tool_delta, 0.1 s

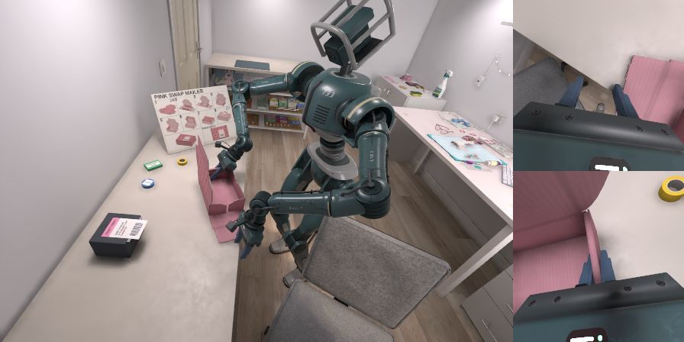R -133 704 857, -64 73 -25, -35 1 93, 9. L 14 717 496, -25 96 -9, -35 0 94, 55. Base. Camera 1551, 6 61 79, 100 -10 0

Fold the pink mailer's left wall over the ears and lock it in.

R497501504500502500497 L498513502500500500501 B500500500
